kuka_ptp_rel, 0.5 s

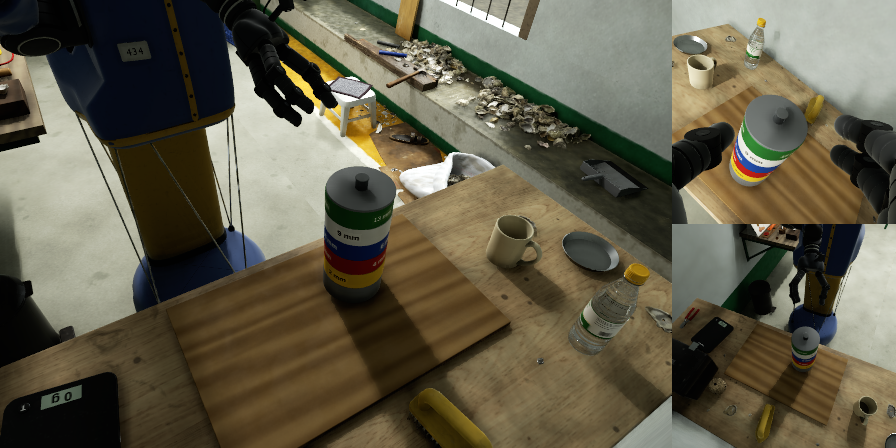R joints 136 18 -105 129 -66 -24 -107, 699 108 382, 79 28 -55, 50 -81 31, 90, tips 0 -57 177, 15 55 178, -15 56 179. Torso joints 630. Base. Camera 1281 -245 756, -59 42 -69, 55 84 4

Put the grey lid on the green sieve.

END
